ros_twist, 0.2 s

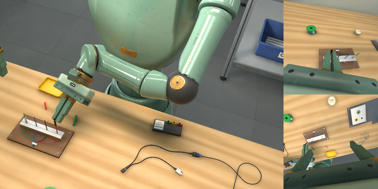R 508 -260 276, 0 0 -100, 0 -100 0, 110. L 468 -84 98, 81 -15 -57, -19 -98 -1, 4. Camera 946 325 914, -62 -21 -75, -39 92 8

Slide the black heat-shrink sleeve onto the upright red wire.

right_twist: {linear: {x: 0.000, y: 0.000, z: 0.000}, angular: {x: 0.00, y: 0.00, z: 0.00}}
right_gripper: {position: 0.110}
left_twist: {linear: {x: 0.002, y: -0.001, z: -0.038}, angular: {x: 0.00, y: 0.00, z: 0.00}}
left_gripper: {position: 0.000}
